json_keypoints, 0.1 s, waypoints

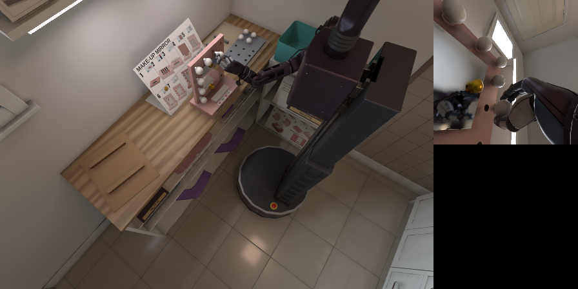R 480 -97 1078, 88 -32 36, 11 86 50, 27, tips 13 19 104, 20 58 105, 5 60 104, -9 36 47, -18 35 43. Base. Camera 74 592 1817, 24 -36 -90, -87 -50 -4
{"arm": {"points": [374.7, -58.3, 1034.0, 477.2, -116.7, 1066.0, 482.2, -76.4, 1089.3], "thumb": [12.8, 19.4, 104.3], "index": [20.1, 58.3, 105.2], "middle": [5.1, 59.5, 104.4], "ring": [-8.6, 35.8, 46.8], "little": [-18.3, 35.2, 42.7]}, "base": [0.0, 0.0, 0.000]}

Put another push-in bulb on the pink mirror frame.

{"arm": {"points": [379.8, -58.4, 1034.0, 483.1, -110.7, 1069.5, 486.6, -82.6, 1085.8], "thumb": [14.6, 39.2, 98.7], "index": [18.8, 48.5, 102.9], "middle": [5.0, 50.1, 100.8], "ring": [-8.7, 36.0, 46.5], "little": [-18.0, 35.2, 42.7]}, "base": [0.3, 0.0, 0.000]}
